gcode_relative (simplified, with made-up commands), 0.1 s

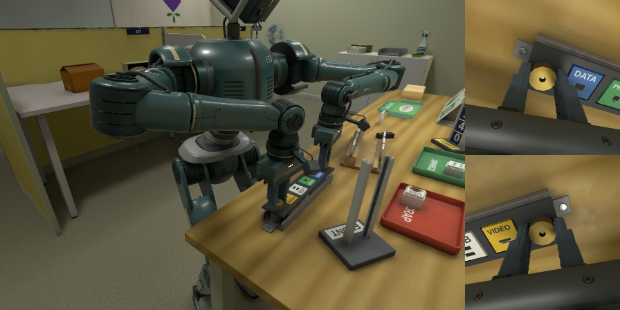R 377 -104 891, 0 0 -100, 20 -98 0, 28. L 305 144 890, -1 0 -100, 39 -92 0, 28. Base. Camera 740 -466 1266, -75 49 -45, 55 84 0

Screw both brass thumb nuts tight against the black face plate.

T1 G91 G1 X0.0 Y0.0 Z0.0 A0.0 B0.0 C-11.8 S0.3
T2 G91 G1 X0.0 Y0.0 Z0.0 A-0.2 B0.1 C-11.5 S0.3
